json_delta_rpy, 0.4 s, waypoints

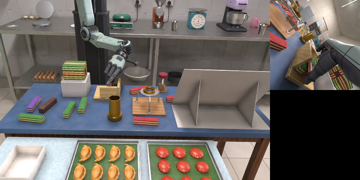R 522 274 69, 47 -40 -79, 88 11 46, 82, tips 20 -14 147, 20 123 149, 8 52 89, -13 49 79. Base. Camera 1570 512 602, -88 -8 -47, -11 99 3

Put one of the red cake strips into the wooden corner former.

{"arm": {"position": {"x": 8.0, "y": 1.9, "z": -0.3}, "rotation": {"roll": -0.1, "pitch": 0.0, "yaw": 0.0}, "thumb": {"thumb_x": 0.1, "thumb_y": 0.7, "thumb_z": 0.2}, "index": {"index_x": 0.0, "index_y": 2.2, "index_z": -0.8}, "middle": {"middle_x": 0.0, "middle_y": -0.2, "middle_z": -0.5}, "ring": {"ring_x": 0.2, "ring_y": 0.2, "ring_z": -0.6}}}
